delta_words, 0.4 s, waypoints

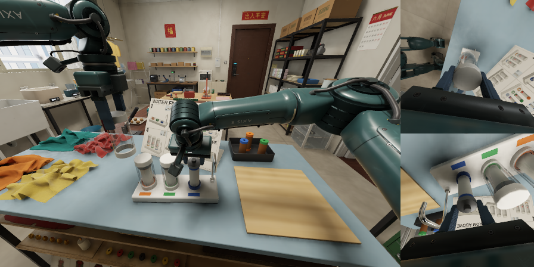R -21 286 354, 5 89 45, -99 -1 11, 44. L -226 134 336, 0 100 -1, -2 1 100, 55. Base. Head -5 28. Camera 432, 0 46 89, 100 0 0

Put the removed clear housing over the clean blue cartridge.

R left 1 down 3 tipnear 5 tipleft 1 close 10 L right 0 close 10 B500500500
